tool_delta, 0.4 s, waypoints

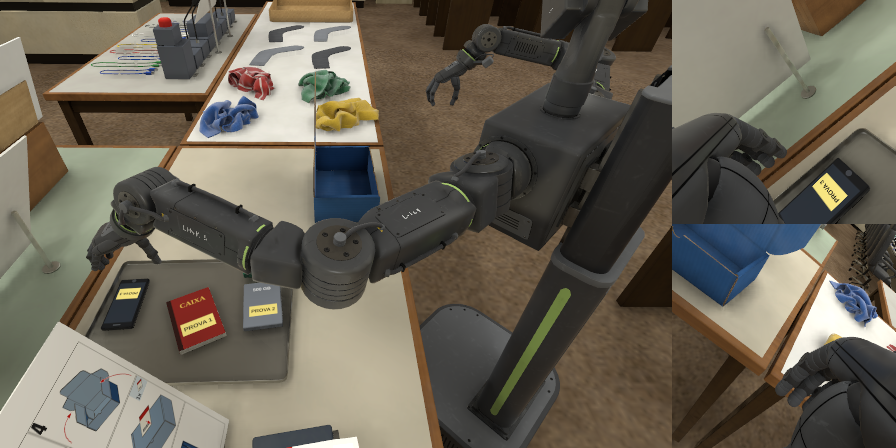R 329 485 1144, 1 100 -8, -100 1 2, 44, tips 13 11 104, 18 68 105, 3 68 105, -11 69 102, -23 70 92. L -368 510 499, -1 99 13, 100 2 -6, 78, tips 12 6 104, 18 -84 106, 3 -85 105, -11 -85 102, -23 -84 88. Base. Camera 642, 1 65 76, 100 -1 0

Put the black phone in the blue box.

R500500500500500500501t500499500i500501500m500500500r500500500l500500500 L479462555501495478501m500500500l500499500 B500500500
